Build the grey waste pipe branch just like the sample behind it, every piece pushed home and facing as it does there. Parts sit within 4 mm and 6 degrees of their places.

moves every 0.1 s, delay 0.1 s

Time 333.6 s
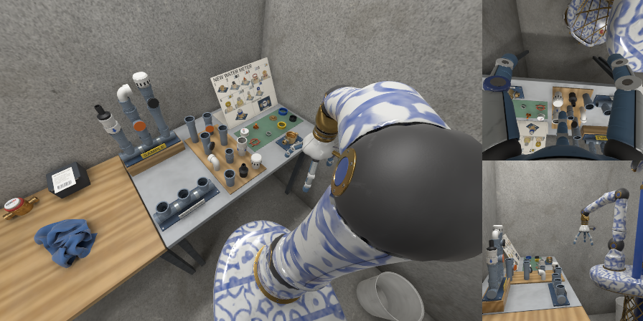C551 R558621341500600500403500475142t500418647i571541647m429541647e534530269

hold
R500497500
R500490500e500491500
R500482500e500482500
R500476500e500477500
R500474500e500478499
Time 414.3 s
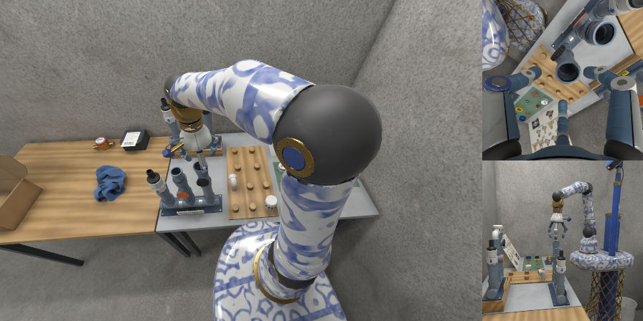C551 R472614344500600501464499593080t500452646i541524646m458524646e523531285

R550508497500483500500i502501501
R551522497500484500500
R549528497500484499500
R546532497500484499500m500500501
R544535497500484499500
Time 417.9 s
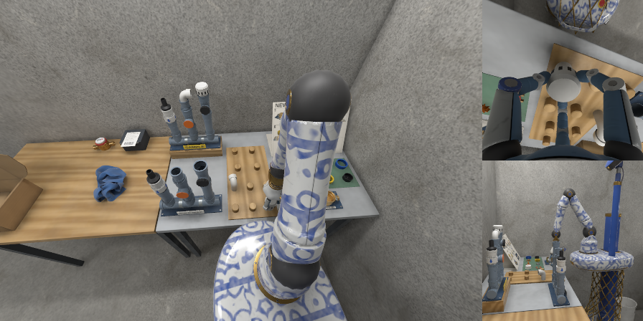C551 R536682340501600501401501511046t500471645i528516646m472516646e533542315

R498470500
R494462500
R489457501
R482454501
R477454502
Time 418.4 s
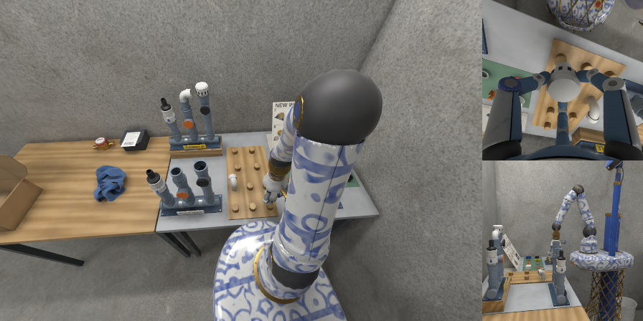C551 R533665340501600501401501511046t500471645i528516646m472516646e532533297

R474454502
R471455503499500501500
R469457503
R467458503
R465459503
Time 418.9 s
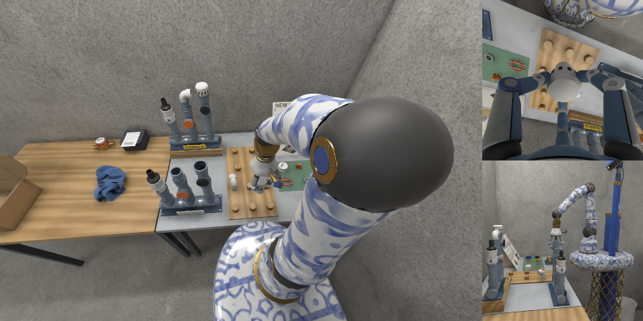C551 R520641341501600501401501511046t500471645i528516646m473516646e531530277

R464460503
R463462503
R462463504
R460464504
R459465503
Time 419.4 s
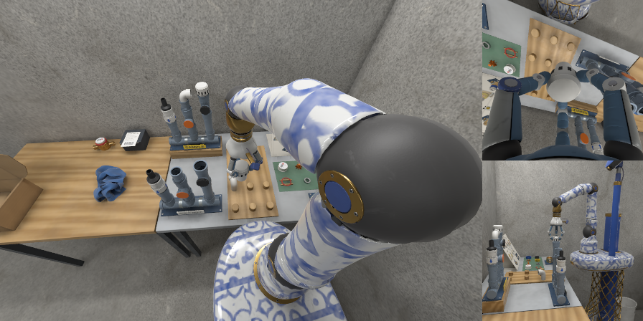C551 R501621343501600501401501511046t500471645i528516646m473516646e531530272

R458467503
R457470503
R457475504
R459481504
R466492503
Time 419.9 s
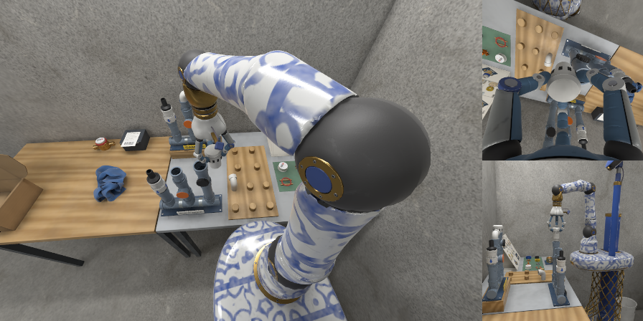C551 R479604344501600500401501511046t500471645i528516646m473516646e527530279

R474502502
R485508501
R493509500
R499506500
hold
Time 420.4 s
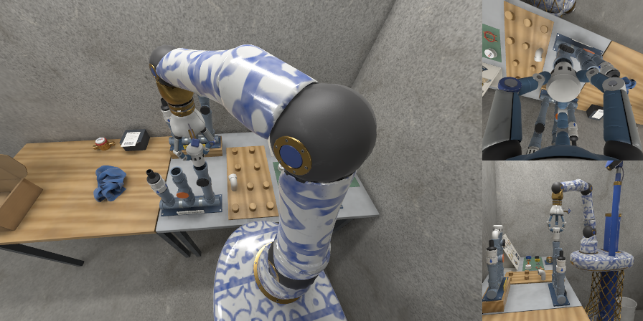C551 R467604345501600500401501511046t500471645i528516646m473516646e522531286

hold
hold
R501501500
R501504500501500500500t500534482i457476469m543476469
R501509500
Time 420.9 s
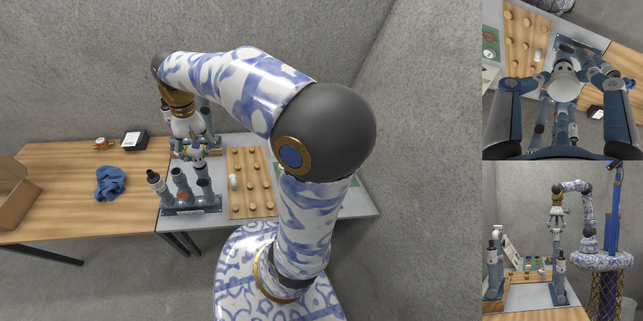C551 R467605345500600500401500511046t500471645i528516646m473516646e522531286

R501513500
R500517500
R500519500
R500519500
R500517500
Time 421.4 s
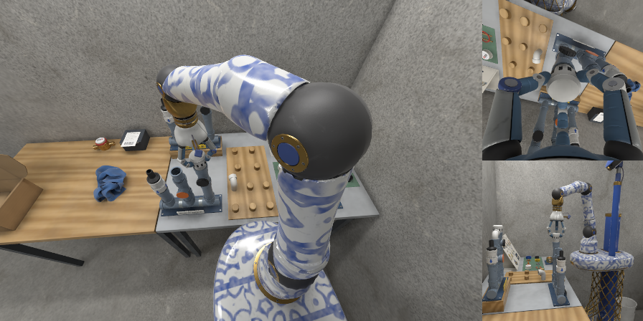C551 R468614345501600501401500511046t500471645i527516646m472516646e522532287

R500514500
R500513500
R500515500
R500516501
hold
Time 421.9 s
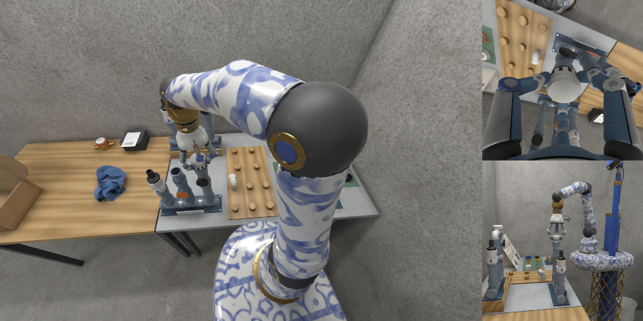C551 R467617345500600502401500511045t500472645i527517645m472516645e521532288

R499516501t500533482i458475471m542475470
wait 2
R499508501
R500501501
R500498501
R500496500
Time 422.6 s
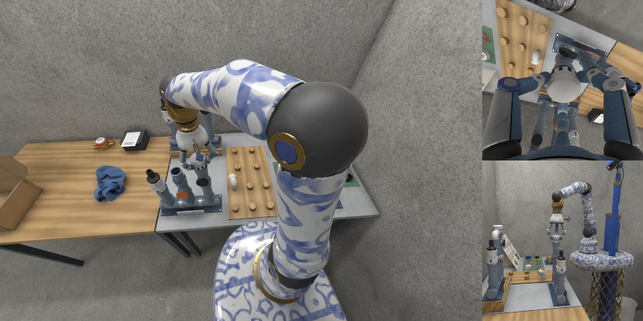C551 R468616345500600501401500511046t500471644i527516645m472516645e522532288

R500495500
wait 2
R500497500t500519493i476486489m524486489
Rt500500499i499500500m501500500
R500498500t500499500i501500500m499500500
Rt500499500i501501500m499501500
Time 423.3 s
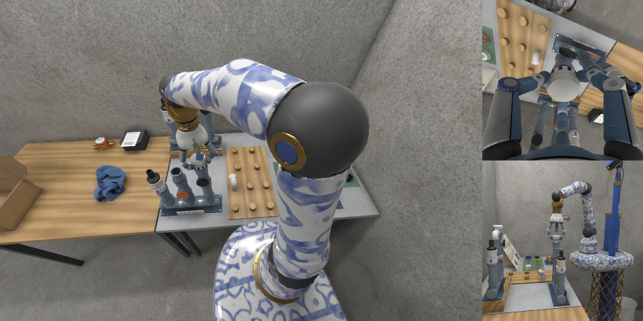C551 R468616345500600501401500511048t500470645i528517646m472516646e522532288

R500493500t500499500i501501500m499501500
R501486500t500499500m499501500
R503478502499497500500t500491500i507504500m493504500
R507473505499494500500t500485501i511506500m489506500
R517475513500491500500m490506500
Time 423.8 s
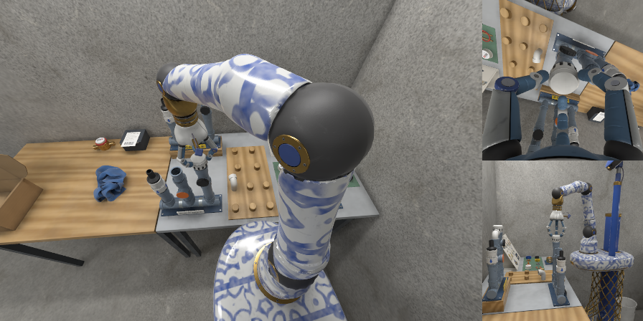C551 R468610345500600501400500510056t500465646i532518646m468518646e522532287

R528483521500488500500
R535503525499487500500
R535523526499487500500
R529538522500487500500
R523546518501487500500
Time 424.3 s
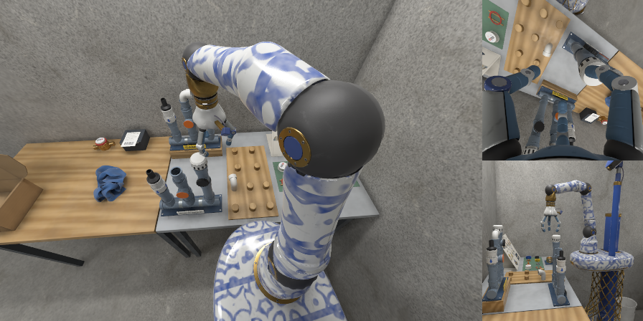C551 R482607356499600500401499489079t500453646i541524646m459524646e525532288

R518551513501487499500
R514553510501488499500
R510553508501488500500
R509554506500487500500
R507554504500487500500
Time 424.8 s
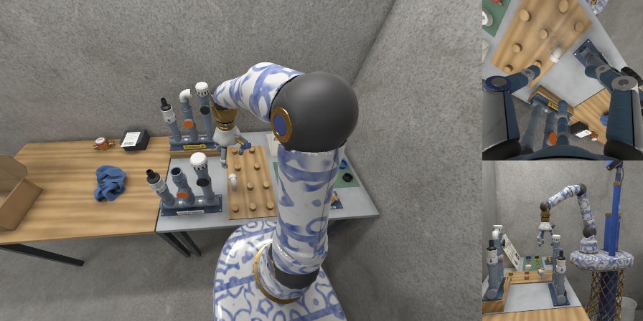C551 R491634363500600500406500466079t500453646i541524646m459524646e524534298

R505554503501487500500
R503552502501487500500
R502548501501487500500
R501539501501487500500
R500531500501488500500
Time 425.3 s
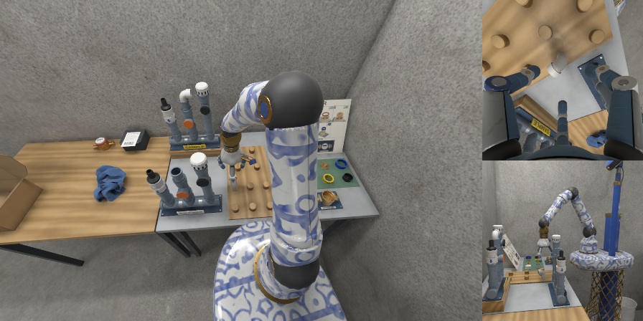C551 R493661364500600500417500444079t500453646i541524646m459524646e521542314

R500522500500490500500
R500514500500492500500
R501506500
hold
hold
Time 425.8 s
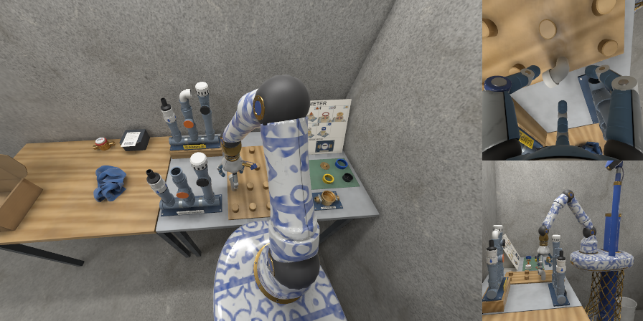C551 R494672365500600500427500432079t500453646i541524646m459524646e520546321

hold
R500507500t500503500i498499500m502499500
R500515500500499500500t500508500i493496500m507496500
R500521500t500512500i490494500m510494500
R500523500t500512500i490494500m510494500
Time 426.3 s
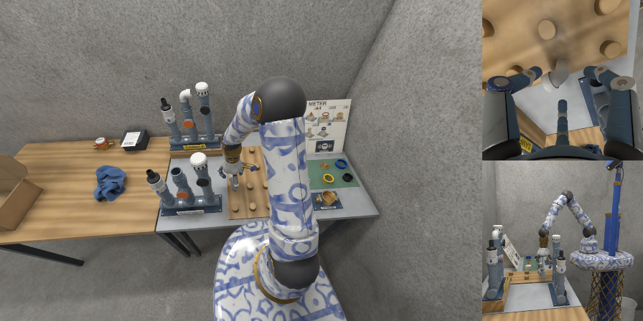C551 R494676365500600500427500431070t500458647i538522646m462522647e520548323

R500521499t500512500i490494500m510494500
R500518499t500512500i490494500m510494500
R500512500t500512500i490494500m510494500
R501507500t500512500i490494500m511494500
Rt500502500i490494500m510494500
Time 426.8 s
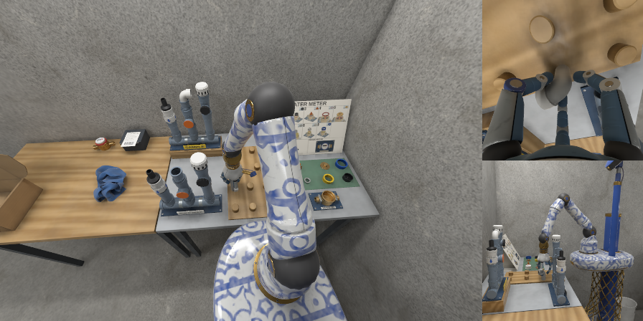C551 R494685365500600500427500431035t500476647i523513647m477513647e517553329

R500501499t500512494i485492492m516491492
Rt500526484i472484479m531482477
Rt500536475i462479465m540477463
Rt500534477i463480467m538476465
R500498500t500528483i468483475m532478473
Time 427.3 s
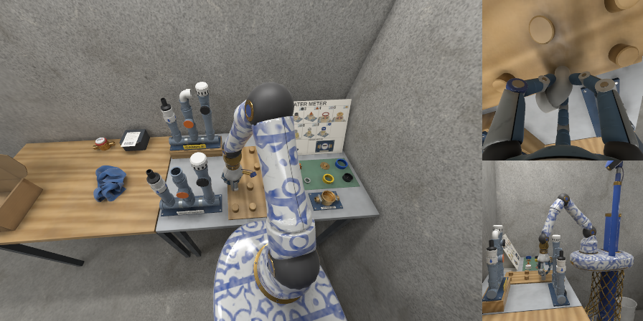C551 R494686364500600500427500431026t500480645i518510645m482513646e517554329

R500493500t500522488i474486482m527480480
R500486500
R500477500501503500500m527479479
R500469500500507500500
R499460500500511500500t500524487i472485480m529478477
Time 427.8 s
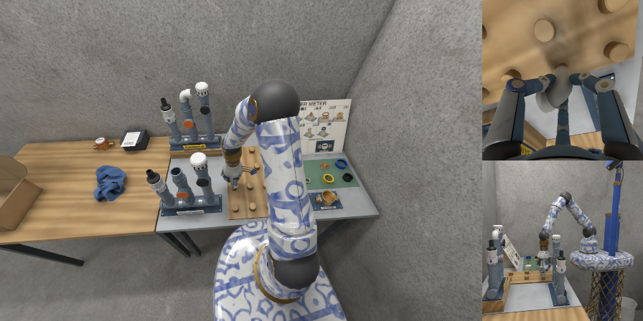C551 R494679364500600501425500433026t500479645i518510645m481512646e518550326

R500454501500514500500t500528484i469483476m533477473
R500449500500516500500t500530481i466481471m536475468
R499447500499516500500t500532480i465480470m538475466
R498446499499515500500
R498446499499515500500
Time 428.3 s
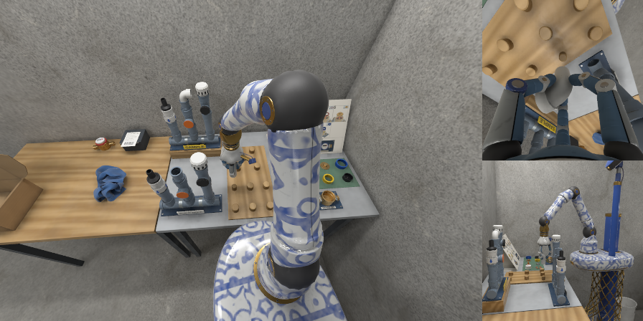C551 R493653364500600501411500455026t500480645i517510644m480512646e522540310

R498445499499515500500
R497446499500516500500
R494446498500516500500
R492446497499516500500m537474466
R488448496499515500500
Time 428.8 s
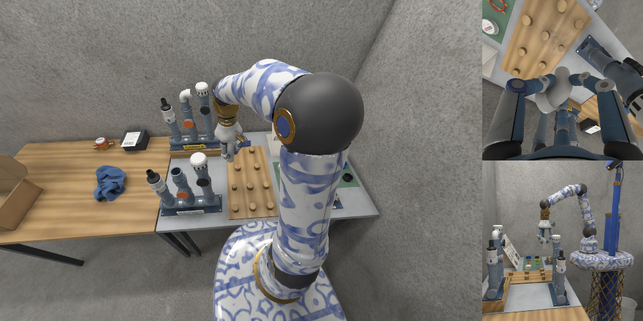C551 R491624363500600501402500482026t500480645i517510644m480512646e525533296

R483450494499515500500
R476453490499516500500
R470457487500516500500
R463465485500515500500
R457473483499515500500
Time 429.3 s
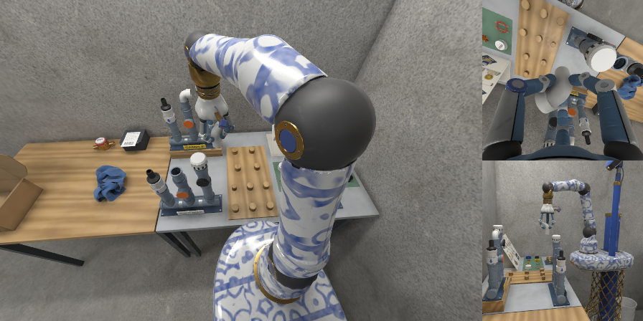C551 R480599358500600501401500510026t500480645i517510644m480512646e524532290

R453484481499516500500
R451494480500516500500
R452506479500515500500
R454516480500515501500
R463527485500516501500i466480472m537474465
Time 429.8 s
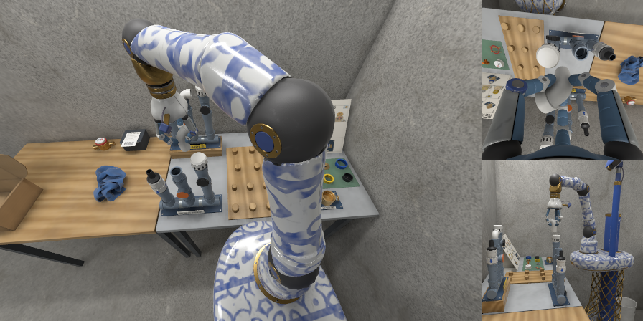C551 R455596348501600500407501538026t500480645i516510644m480512646e517534294

R473534488500516501500
R484534493500515501500
R492529496500515501500
R498520499500513501500
R500513500500509501500
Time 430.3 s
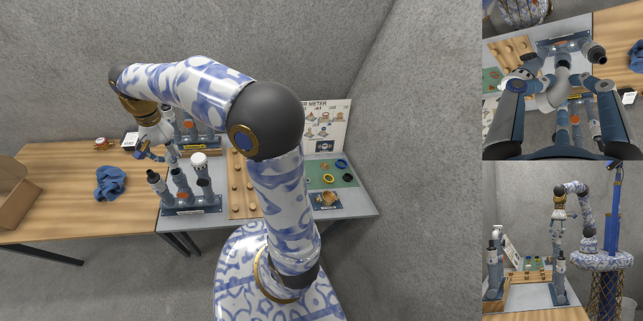C551 R445612343501600500423500564026t500479645i517510644m480511645e510537297

R500507500500505500500
hold
hold
hold
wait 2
R501501499499500504500t500532479m537473464
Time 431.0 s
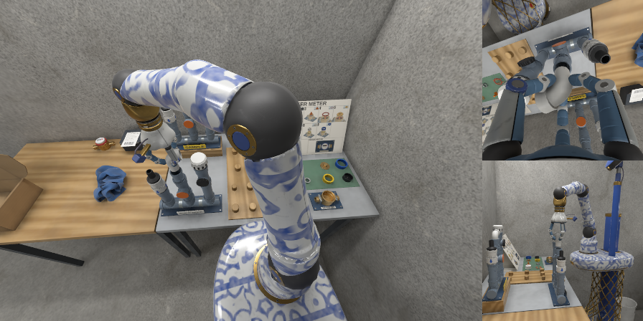C551 R445614343501600500426500567026t500479645i517510644m480511645e510537297

R502504498499500506500i467481473
R503509499500500505500
R501514500500500502500
R500517500
R500518500
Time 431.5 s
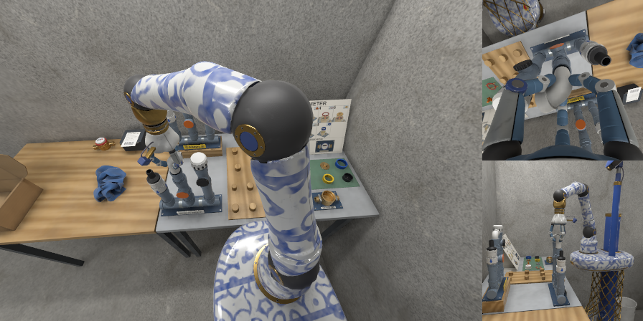C551 R445619343495600499426496567026t500479645i516510644m480511645e511536296

R500515499500501500500
R500511500500503500500
R500506500500509500500
R500502500500515500500
R500500500500519500500
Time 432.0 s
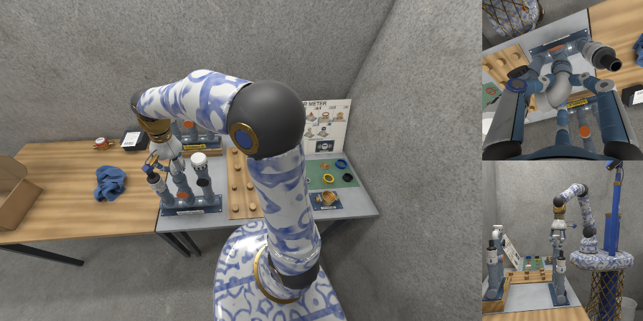C551 R445625343495600499430497571026t500479645i516510644m480511645e511537297

R500500500500519500500
R500500499500517500500
R500501499500514500500i467482474
R501505500500505500500
R501509500500496500500
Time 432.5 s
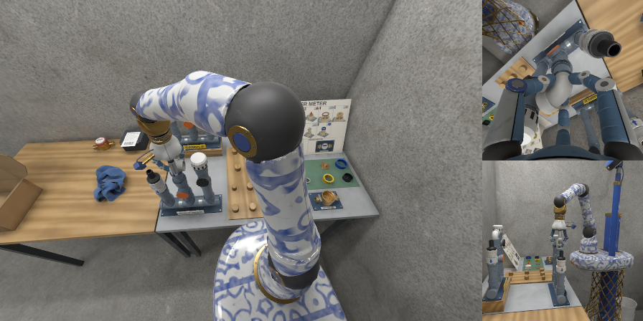C551 R445625343495600501455497589026t500479645i519508644m482513645e510536296

R501512500500491500500i465484474m534471465
R501514500500490500500
R502514500500493499500t500531480i463480469m536477469
R502515501
R501515501
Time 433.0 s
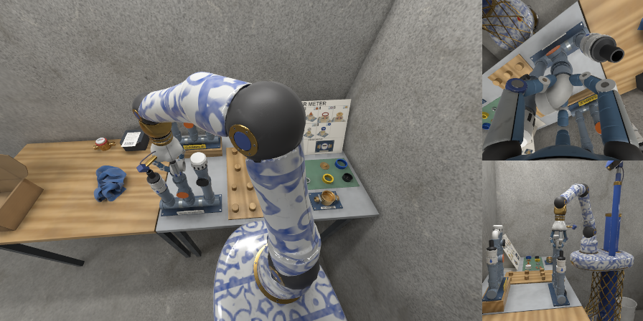C551 R445626343494600501445495583025t500481644i517510644m481512644e510536297

Ri465479470m538477470
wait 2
R501508501
R500501501
R500498501
R500496501
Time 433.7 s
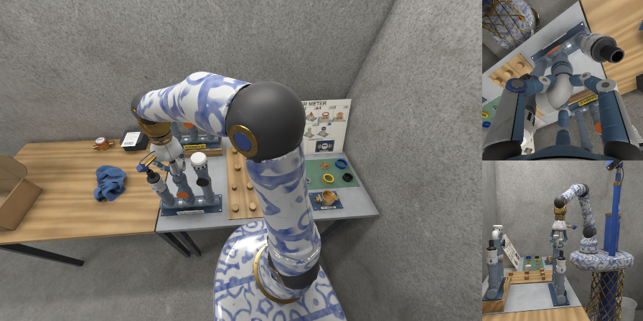C551 R445626342495600501445496583025t500481644i517511643m481513644e510536296

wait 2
R500497500
hold
Rt500524486i472483480m531481478
Rt500509496i490494495m512493495
R500499500t500499500i500500501m500500501
Rt500499500i501500500m499500500
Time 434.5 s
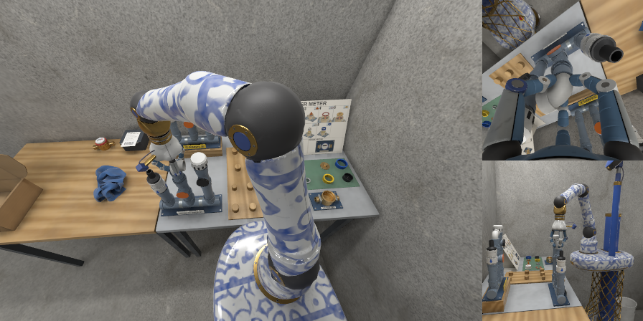C551 R445625343495600501445497583027t500480644i517511644m480513645e510536297

Rt500499499i501501499m499501499
R501496500t500499499i501501499m499501499
R501489500t500494500i506503500m496503500
R501481500t500485502i513507502m488506501
R500474500t500478502i517509502m482509501
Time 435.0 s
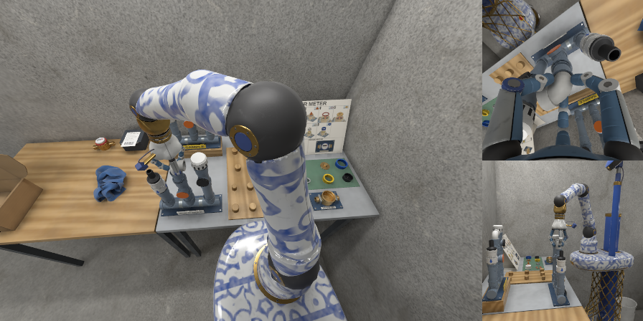C551 R445623343495600501444497583035t500475644i520512644m476516645e511536296

R500467500t500479502i519510502m482509501
R500462500t500482500i518510501m483509500
R500461500t500487500i515508500m488506500
R500462500
R500467500t500496500i505503500
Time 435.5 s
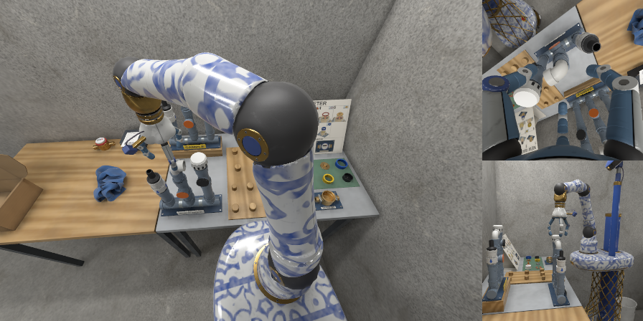C551 R445606343495600501444496583091t500446646i545526647m453527647e513535293

R500474499
R500482500
R500489500
R500495500
hold
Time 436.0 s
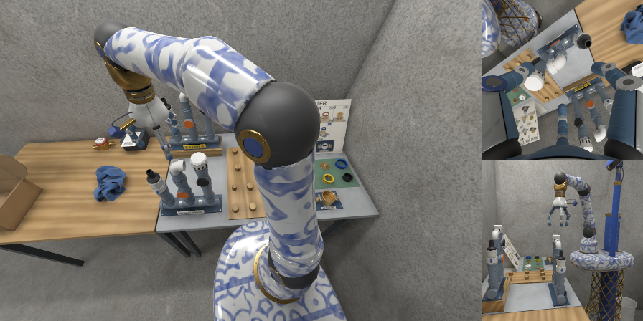C551 R445593343495600501444497583099t500443647i550529647m450529647e513535293

hold
hold
hold
hold
hold
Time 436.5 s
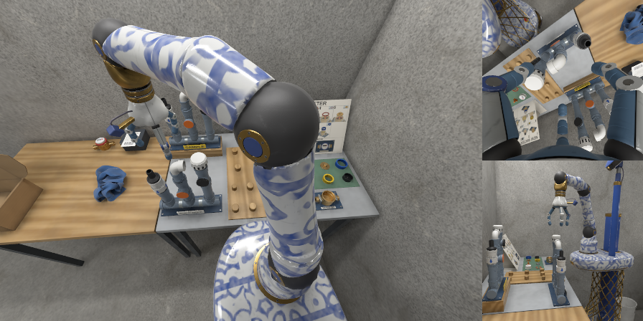C551 R445593343495600501444497583099t500443647i550529647m450529647e513535293

hold
hold
hold
hold
hold
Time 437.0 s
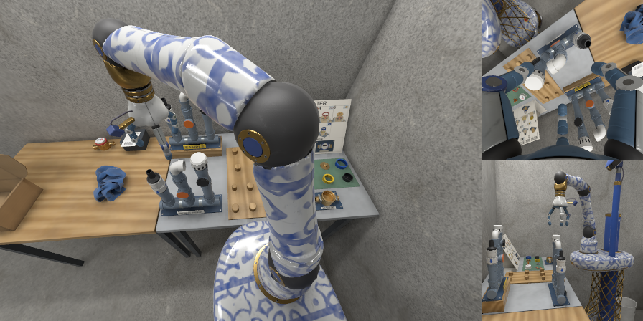C551 R445593343495600501444497583099t500443647i550529647m450529647e513535293

done
